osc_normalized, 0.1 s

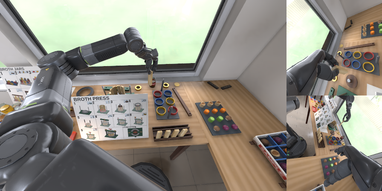R 447 -400 385, 0 0 -100, 17 99 0, 96, tips 15 -12 123, 21 106 124, 4 106 125, -13 107 122, -28 104 102. L 533 227 329, 0 0 -100, -95 30 0, 7, tips 15 -34 124, 24 -56 125, 7 -57 125, -10 -43 56, -22 -42 51. Base. Head 27 48. Camera 63 35 684, 59 31 -75, 46 -89 0

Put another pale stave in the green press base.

[0.000, 0.000, 0.000, 0.000, 0.000, 0.000, -1.00, 0.000, 0.000, 0.000, 0.000, 0.000, 0.000, 0.000, 0.000, 0.000, 0.000, 0.000, 0.000, 0.000, 0.000, 0.000, -0.031, 0.170, -0.021, -0.001, 0.001, -0.085, 1.00, 0.000, 0.000, 0.000, 0.000, 0.000, 0.000, 0.000, 0.000, 0.000, 0.000, 0.000, 0.000, 0.000, 0.000, 0.000, 0.000, 0.000, 0.000, 0.000, 0.000]
